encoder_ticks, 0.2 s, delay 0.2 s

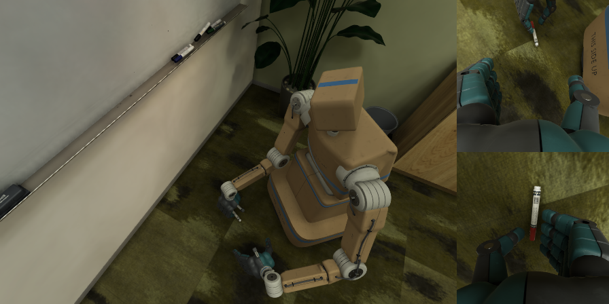R joints 41 -6 69 -6 -85 -13, 533 -97 61, -7 0 -100, 89 45 -7, 34, tips 0 -32 181, 43 29 184, 14 29 184, -14 29 184, -43 29 184. L joints 24 30 87 72 -80 14, 500 209 169, 2 -69 -73, -97 -20 17, 156, tips 0 93 180, 43 -90 184, 14 -90 184, -14 -90 184, -43 -90 184. Torso joints 15. Camera 718 432 1478, -16 -55 -82, -96 27 1
2510,1985,2838,1980,1080,1901,34,0,-32,181,43,29,184,14,29,184,-14,29,184,-43,29,184,2318,2391,3037,2869,1139,2206,156,0,93,180,43,-90,184,14,-90,184,-14,-90,184,-43,-90,184,15

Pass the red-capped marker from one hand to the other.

2545,1979,2773,1956,1082,1975,37,0,-34,180,43,30,184,14,30,184,-14,30,184,-43,30,184,2318,2391,3037,2870,1139,2205,156,0,93,181,43,-91,184,14,-91,184,-14,-91,184,-43,-91,184,15
